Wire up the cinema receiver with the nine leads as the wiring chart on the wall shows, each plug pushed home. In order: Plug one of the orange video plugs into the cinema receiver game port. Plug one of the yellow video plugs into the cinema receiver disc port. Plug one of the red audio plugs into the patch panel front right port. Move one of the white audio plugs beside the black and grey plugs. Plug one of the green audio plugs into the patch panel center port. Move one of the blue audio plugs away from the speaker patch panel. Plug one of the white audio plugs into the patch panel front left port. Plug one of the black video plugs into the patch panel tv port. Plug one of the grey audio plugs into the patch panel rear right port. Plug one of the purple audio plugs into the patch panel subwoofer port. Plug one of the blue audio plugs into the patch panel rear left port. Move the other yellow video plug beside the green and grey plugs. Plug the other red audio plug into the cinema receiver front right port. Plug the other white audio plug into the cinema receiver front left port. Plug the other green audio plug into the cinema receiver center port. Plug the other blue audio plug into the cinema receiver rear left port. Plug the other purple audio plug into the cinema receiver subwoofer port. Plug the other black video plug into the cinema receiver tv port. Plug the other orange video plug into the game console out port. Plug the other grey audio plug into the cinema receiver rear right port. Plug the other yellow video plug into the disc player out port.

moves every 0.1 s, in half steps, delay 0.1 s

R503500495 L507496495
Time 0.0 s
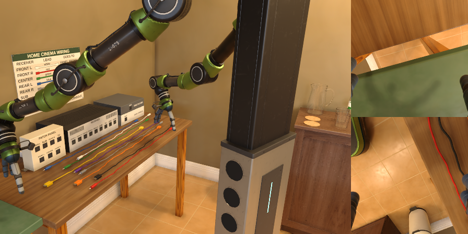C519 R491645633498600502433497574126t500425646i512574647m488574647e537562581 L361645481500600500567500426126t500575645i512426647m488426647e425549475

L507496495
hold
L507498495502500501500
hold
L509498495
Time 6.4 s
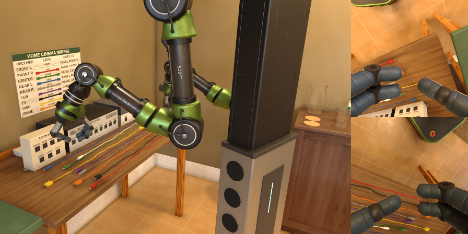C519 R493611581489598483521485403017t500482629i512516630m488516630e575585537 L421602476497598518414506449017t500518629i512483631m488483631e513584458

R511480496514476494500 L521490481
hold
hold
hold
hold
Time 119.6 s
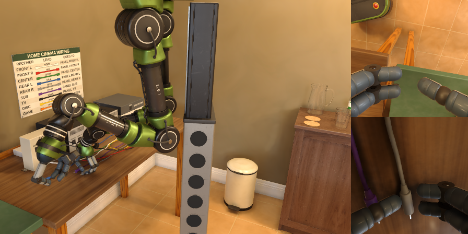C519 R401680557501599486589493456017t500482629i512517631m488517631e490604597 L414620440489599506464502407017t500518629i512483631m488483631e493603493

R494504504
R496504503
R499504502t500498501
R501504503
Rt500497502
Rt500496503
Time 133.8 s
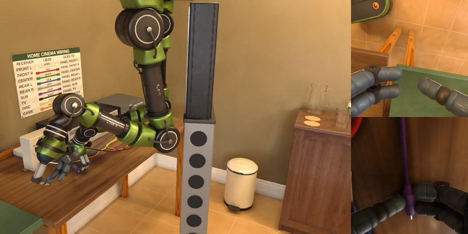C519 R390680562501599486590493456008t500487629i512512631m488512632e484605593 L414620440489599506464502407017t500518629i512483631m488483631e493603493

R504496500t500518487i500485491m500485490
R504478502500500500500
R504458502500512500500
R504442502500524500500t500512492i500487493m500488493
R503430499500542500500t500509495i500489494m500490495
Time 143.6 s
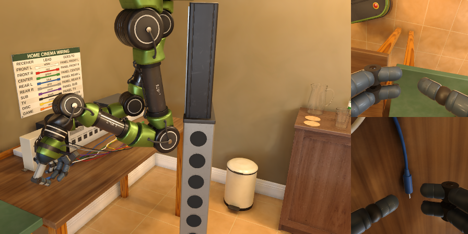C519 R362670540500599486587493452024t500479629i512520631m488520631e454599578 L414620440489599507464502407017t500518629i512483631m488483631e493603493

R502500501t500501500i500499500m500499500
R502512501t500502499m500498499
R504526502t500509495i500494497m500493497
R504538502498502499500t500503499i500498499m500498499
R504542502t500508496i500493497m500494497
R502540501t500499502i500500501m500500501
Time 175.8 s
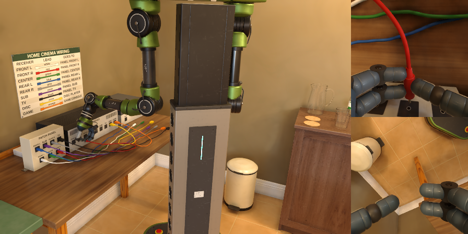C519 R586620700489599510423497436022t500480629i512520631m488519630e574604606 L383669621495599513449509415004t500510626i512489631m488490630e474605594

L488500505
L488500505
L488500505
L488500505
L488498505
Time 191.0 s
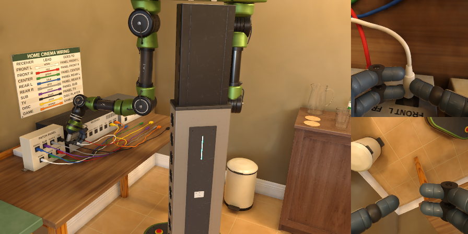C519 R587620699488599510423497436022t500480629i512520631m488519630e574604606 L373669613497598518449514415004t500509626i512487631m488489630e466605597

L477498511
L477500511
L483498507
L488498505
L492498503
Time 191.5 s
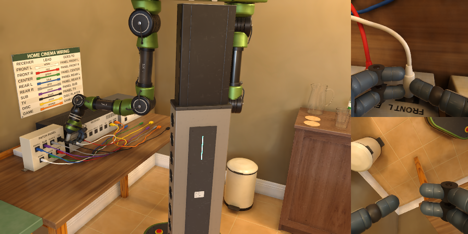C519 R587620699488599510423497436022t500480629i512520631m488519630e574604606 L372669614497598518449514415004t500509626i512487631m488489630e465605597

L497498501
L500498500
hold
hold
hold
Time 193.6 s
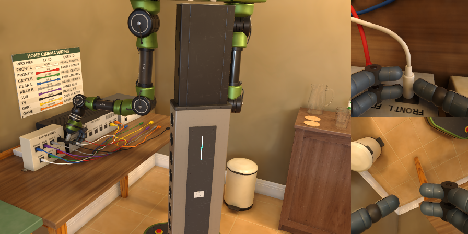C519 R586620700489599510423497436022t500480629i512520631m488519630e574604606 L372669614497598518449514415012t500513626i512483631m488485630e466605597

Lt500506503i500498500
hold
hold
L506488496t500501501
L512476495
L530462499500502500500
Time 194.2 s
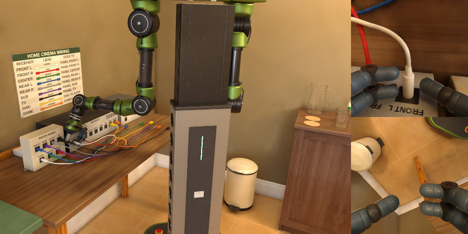C519 R586620700489599510423497436022t500480629i512520631m488519630e574604606 L372669614497598518449514415022t500520629i512480631m488481630e466605597

L550452507500508500500
L574456535500518500500
L595470565500528500500
L610486593499538502500
L617496607499544502500
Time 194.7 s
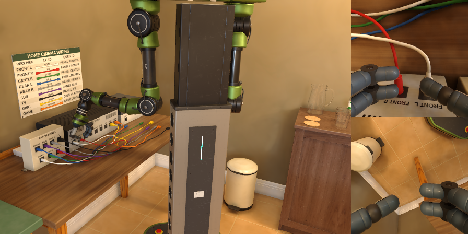C519 R586620699489599510423498436022t500480629i512520631m488519630e574604606 L382662618498598518443514419023t500520630i512480631m488481630e475605594

L619502615499550502500
L619506619502554501500
L621506620502558501500
L620508622502562501500
L623508621502564501500
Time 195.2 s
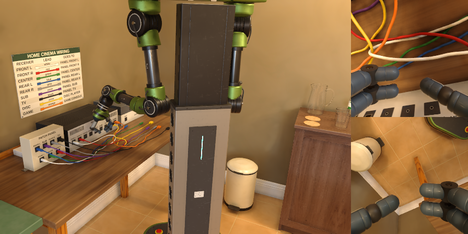C519 R587620700489599510423497436022t500480629i512520631m488519630e574604606 L405662640502599517419511442023t500520630i512480631m488481630e482603583

L622508623502564501500
L621508625502564501500
L619508626502564501500
L608508634502564501500
L593512642502564501500
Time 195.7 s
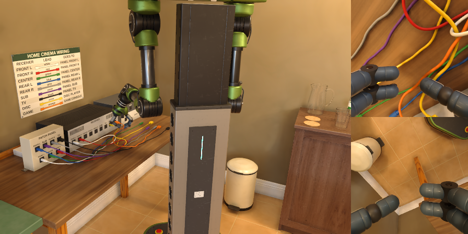C519 R587620699489599510423497436022t500480629i512520631m488519630e574604606 L429663665507599514402509481023t500520630i512480631m488481630e474603580

L574514653502562501500
L559516661502558501500
L542516664502554501500
L532518661500550500500
L524516646500542500500
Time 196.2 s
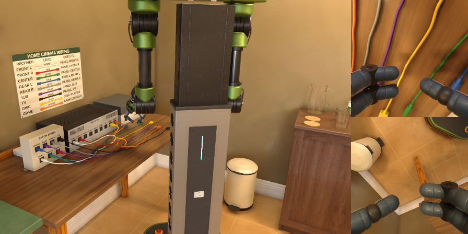C519 R587620700489599510423497436022t500480629i512520631m488519630e574604606 L443666694510599510403508521023t500520630i512480631m488481630e467605599

L517512629502534501500
L511510604502526501500
L506506579502518501500
L504504551
L502500528502506501500
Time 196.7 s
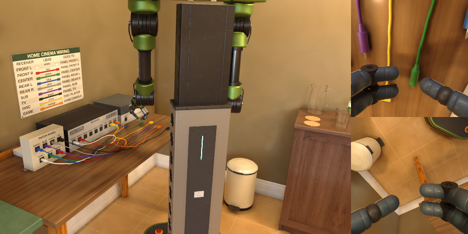C519 R587621700489599510423497436022t500480629i512520631m488519630e574604606 L447670719512599507410508543023t500520630i512480631m488481630e465602622

hold
L499500502
hold
hold
L500512500t500498500i500502500m500501500
L500526500503502499500t500498499i500502499
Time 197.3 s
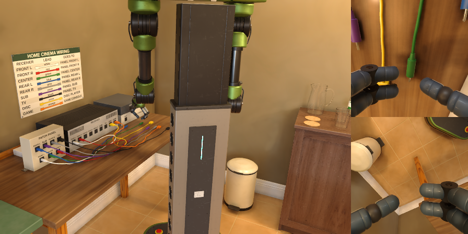C519 R587620700489599510423497436022t500480629i512520631m488519630e574604606 L447670722512599507411507546023t500520630i512480631m488481630e464601625

L500538500t500492496i500506498m500505498
L499544497t500497498i500502499m500502499
L501540498500502500500t500494497i500505498m500505498
L501536498t500503502i500499501m500499501
L501528498
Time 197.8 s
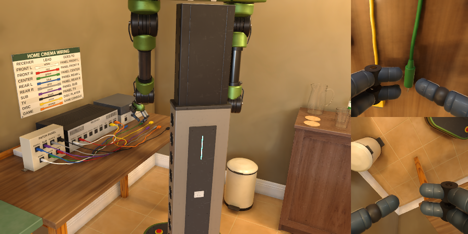C519 R587620700489599510423497436022t500480629i512520631m488519630e574604606 L447677722512599508412507547013t500515627i512484629m488484629e464600626

L501520498t500504503m500498502
L499512497
hold
hold
Lt500502501
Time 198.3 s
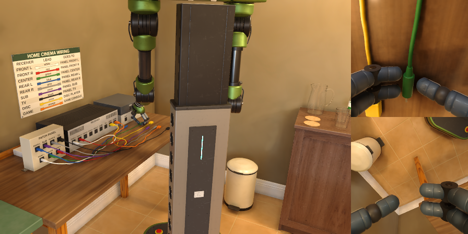C519 R587620699489599510423497436022t500480629i512520631m488519630e574604606 L447680723512599508412507547016t500517628i512483630m488483631e464600627

Lt500502502
Lt500503502
Lt500498502i500504500m500504500
L502506496t500497502m500505500
L502508496t500497501i500505500m500505500
Lt500496501i500505500m500505500
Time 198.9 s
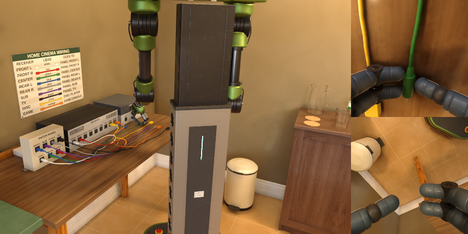C519 R587620700489599510423497436022t500480629i512520631m488519630e574604606 L446680723512599508412507547010t500514629i512486630m488486631e464600627

Lt500501501i500500501m500501500
Lt500494497i500505497m500505497
L503506495t500487491i500510493m500511493
L509496491t500482487i500514491m500515490
L518480487t500484489
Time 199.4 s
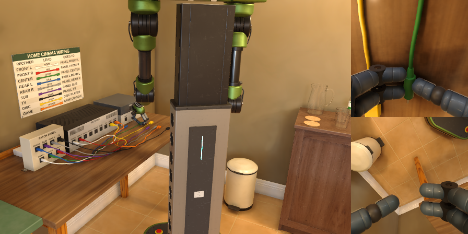C519 R587621700489599510423497436022t500480629i512520631m488519630e574604606 L447681723512599508412507547005t500511627i512488629m488489630e464600628

L529458477500498500500i500514492m500514492
L536440464500496500500t500490494i500512493m500512493
L528432434500484500500t500492497i500511495m500510495
L511432401501472498500t500490495i500512493m500512493
L493440374501460498500t500488493i500514492m500513492
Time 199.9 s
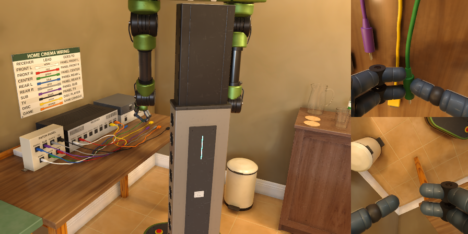C519 R587620700489599510423497436022t500480629i512520631m488519630e574604606 L452672716511599508410507543004t500510626i512488630m488489630e466602620

L476450359499452497500t500486491i500515491m500514491
L462458352498444499500
L453466352498438499500
L443472354498434499500i500515490
L435478356498432499500
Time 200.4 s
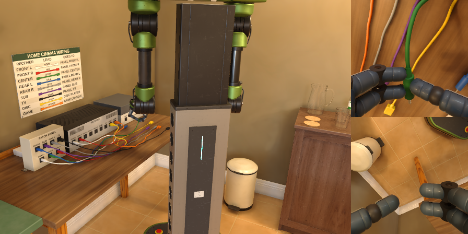C519 R587620699489599510423497436022t500480629i512520631m488519630e574604606 L446663689509599513401508510003t500509626i512488630m488489630e467605596

L424484360498430499500
L417488365498428499500
L408494370498428499500
L402498373498430499500
L395504379497430501500
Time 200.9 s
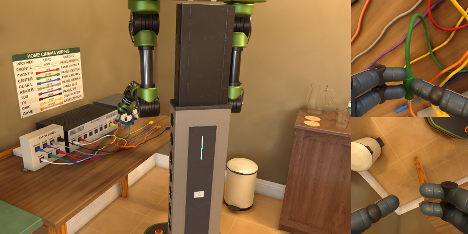C519 R587620700489599510423497436022t500480629i512520631m488519630e574604606 L431660662504599515407509463003t500509626i512488630m488489630e472603580

L390508385497432501500
L385512390497436501500t500488492m500515490
L382514395497440501500
L382518404497446501500
L385522416497452501500
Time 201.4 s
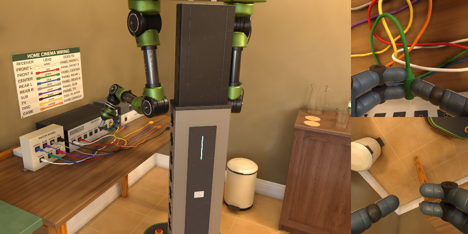C519 R587620700489599510423497436022t500480629i512520631m488519630e574604606 L409662641498599515432510428003t500509626i512488630m488489630e481603581

L398528436497462501500
L410530457499472502500
L430530479
L450526493
L470516498t500488493i500516489
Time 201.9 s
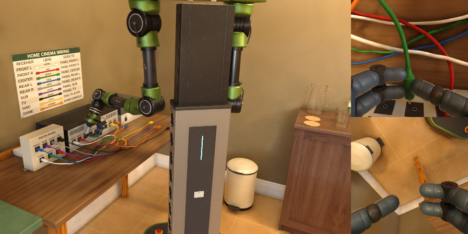C519 R586620700489599510423497436022t500480629i512520631m488519630e574604606 L391667631495599514449510415003t500509626i512488630m488489630e476604591

L484508501t500491496i500514491m500512492
Lt500494498i500512492m500511493
hold
Lt500492497
hold
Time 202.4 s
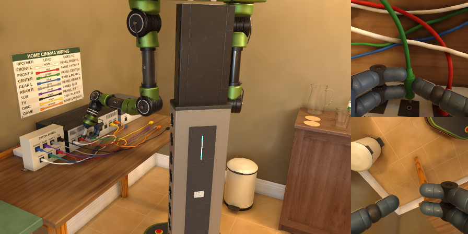C519 R587620700489599510423497436022t500480629i512520631m488519630e574604606 L388669631495599514449509414004t500511628i512489630m488490630e473605593

hold
L496500500498504499500
L492500503498508499500
L489500504
L488500505
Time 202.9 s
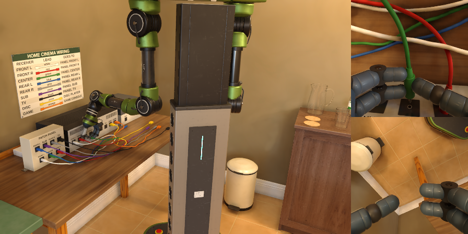C519 R587620700489599510423497436022t500480629i512520631m488519630e574604606 L387669632495599513447508415005t500511628i512489630m488490630e472605594

L488500505
L488498505
L489498504
L487498505500500500500t500490493i500512491m500511492
L486500506t500488492i500514490m500513491
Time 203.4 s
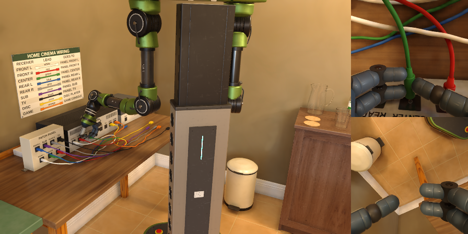C519 R587620699489599510423497436022t500480629i512520631m488519630e574604606 L385669633495599513446508416005t500511628i512489630m488490630e470605595

L483500507t500486491i500515489m500514490
L483500507i500516489
L483500507
L482498509t500488493m500515490
L479498510
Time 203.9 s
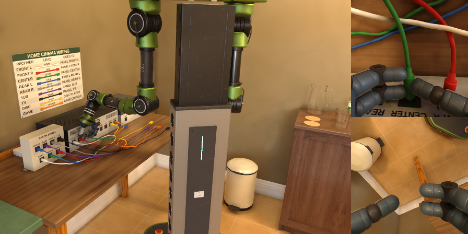C519 R587620699488599510423497436022t500480629i512520631m488519630e574604606 L384669633496599512446508416003t500510626i512488630m488490630e468605596

L477498511
L475498510
L482498509
L486498506t500485489i500514491m500514491
L491498505
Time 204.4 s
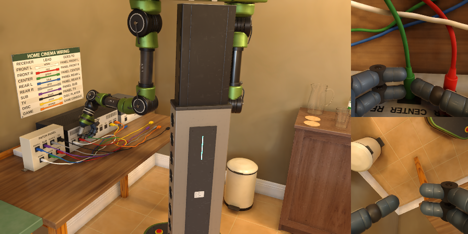C519 R587621699488599510423497436022t500480629i512520631m488519630e574604606 L382669634496599512446508416003t500510626i512488630m488490630e467605597

L495498502
L497498501
hold
L497498501
hold
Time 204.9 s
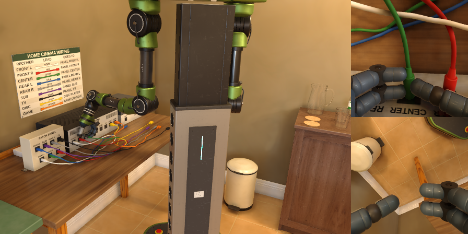C519 R587620699489599510423497436022t500480629i512520631m488519630e574604606 L383669634496599513446508416003t500509626i512488630m488489630e467605597

hold
L500500500
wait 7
Lt500489493i500512494m500512493
Lt500496498i500505498m500505498
L501500498t500501500i500499500m500499500
Lt500502500i500498500m500498500
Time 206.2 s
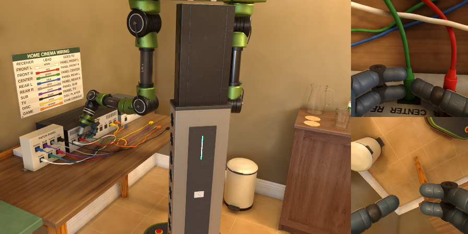C519 R587620699489599510423497436022t500480629i512520631m488519630e574604606 L383669634496599513446508416004t500510626i512488630m488489630e468605596

Lt500503500i500497500m500497500
Li500497500m500497500
Lt500502500m500497500
Lt500502500
L501496498t500501500
L504484497t500501501m500498500
L509466495t500502502i500499500
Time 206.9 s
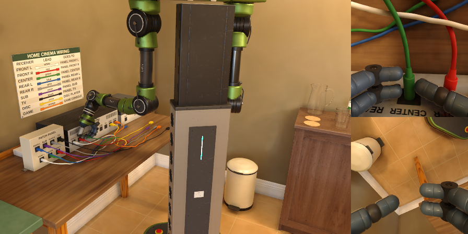C519 R586620700489599510423497436022t500480629i512520631m488519630e574604606 L383669634496599513446508416013t500514626i512484631m488485630e468605596

L518442491t500503502
L529422492t500502502
L550422520502502501500t500502501
L571432560t500501501
L586456601503504504500
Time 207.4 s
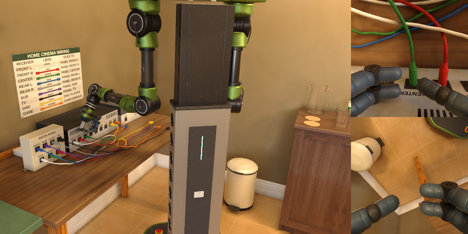C519 R586620700489599510423497436022t500480629i512520631m488519630e574604606 L386659634495599513446508416017t500517629i512483631m488483631e471605594

L593480627
L596496639504504504500
L597504646
L596506648505504503500
L593508651505504503500
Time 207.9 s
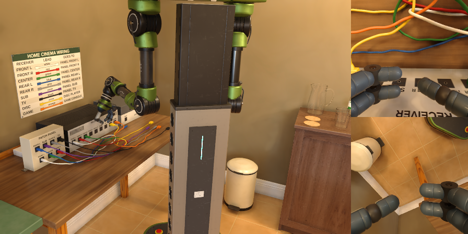C519 R587620700489599510423497436022t500480629i512520631m488519630e574604606 L404654657492599514444508417017t500518629i512483631m488483631e469605594

L583518653505504503500
L571526658504502504500
L556536657504502504500
L540540654
L527542639504502502500
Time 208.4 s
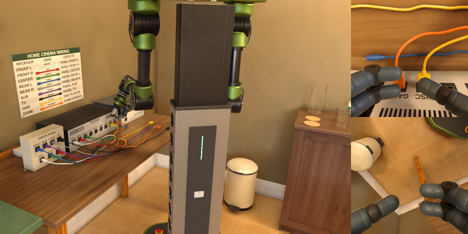C519 R587620700489599510423498436022t500480629i512520631m488519630e574604606 L419658687489598517443507418017t500518629i512483631m488483631e462604611

L519538619504502500500
L512530593
L508522569504502502500
L506514543
hold
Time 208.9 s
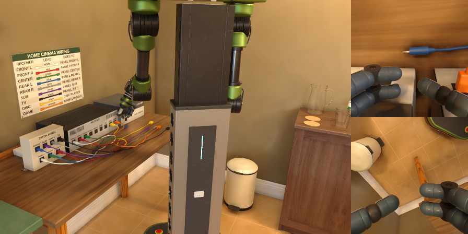C519 R587620700489599510423497436022t500480629i512520631m488519630e574604606 L422665710488598518442508419017t500518629i512483631m488483631e459598631

L501502507
hold
hold
hold
L504484491498510499500
L509470482498520499500
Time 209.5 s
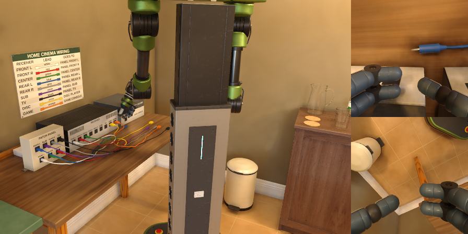C519 R587620700489599510423497436022t500480629i512520631m488519630e574604606 L423666713488597519441508420017t500518629i512483631m488483631e459597634

L514452471496534498500
L518442464496546498500
L520434461494558499500
L521430457492568498500
L520428456492574498500
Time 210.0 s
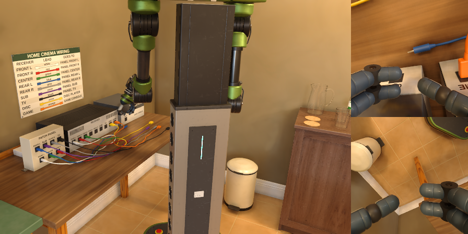C519 R587620700489599510423497436022t500480629i512520631m488519630e574604606 L425658709493598519424508435017t500518629i512483631m488483631e461600625

L516428454492576498500
L512428453492576498500
L509428451491578500500
L503430450493576501500
L496434449494572499500
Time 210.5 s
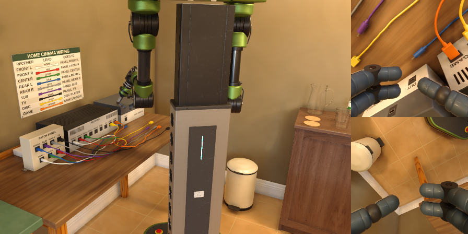C519 R587621700489599510423497436022t500480629i512520631m488519630e574604606 L429644700504599514402506480017t500518629i512483631m488483631e463603613

L490440448494564499500
L484448452494556499500
L477460455496544500500
L476470463496532500500
L484482474498520499500
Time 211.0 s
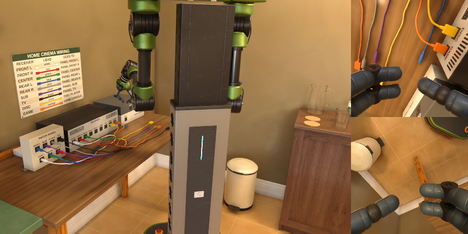C519 R587620700489599510423497436022t500480629i512520631m488519630e574604606 L427632691509599507403507523017t500518629i512483631m488483631e464605605

hold
hold
L499498497
hold
hold
B500496496
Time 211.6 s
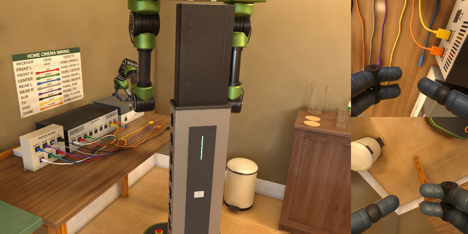C519 R587620700489599510423497436022t500480629i512520631m488519630e574604606 L425630688510599506405508531017t500518629i512483631m488483631e464605604

B498484484
B496469469
B494459460
B494458460
B496466468
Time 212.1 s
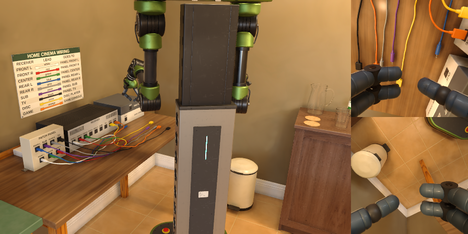C519 R605620695490599511418498443022t500480629i512520631m488519630e587604603 L443631696511599505408508538017t500518629i512483631m488483631e477605609

B498482482
hold
hold
hold
hold
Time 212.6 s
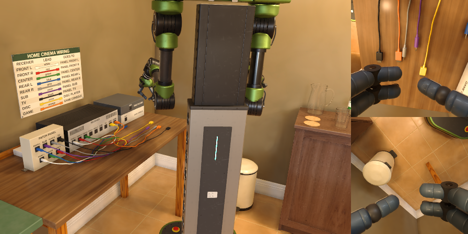C519 R622620690490599512415498448022t500480629i512520631m488519630e597604599 L460630701511599504410508544017t500518629i512483631m488483631e488605613

hold
hold
hold
hold
hold
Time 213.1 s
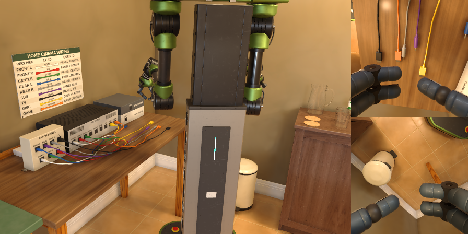C519 R623621691490599511415497448022t500480629i512520631m488519630e597604600 L461630702510599504410507544017t500518629i512483631m488483631e488605613

hold
hold
hold
L500508487502492501500
L495520479501480503500
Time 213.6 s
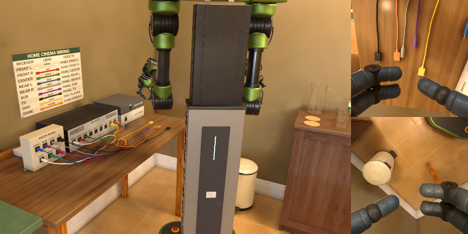C519 R622620691490599511415497448022t500480629i512520631m488519630e597604600 L460630702511599504410508544017t500518629i512483631m488483631e488605613

L485536477501468503500
L478548482503456504500
L469556496503444504500
L464560509504436506500
L463558522504430506500
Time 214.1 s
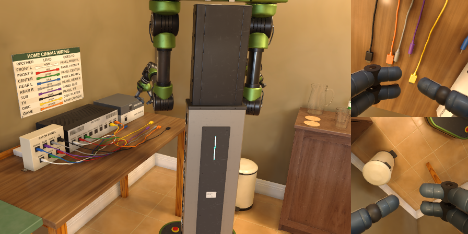C519 R622620690490599511415497448022t500480629i512520631m488519630e597604600 L457637699508599507403506523017t500518629i512483631m488483631e488605610

L463554531504428506500
L463548533504426506500
L462544532503426508500
L460544527503426508500
L457542523503426508500
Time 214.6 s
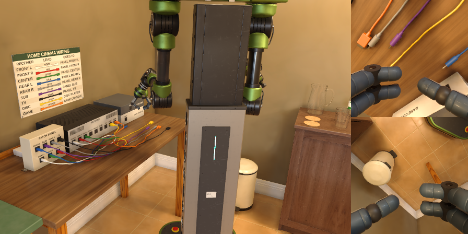C519 R622620691490599511415497448022t500480629i512520631m488519630e597604600 L450648704499599511403502475017t500518629i512483631m488483631e486604619

L454542517504426506500
L451540514504426506500
L446540505504428506500
L443538498504428506500
L438536489504430506500
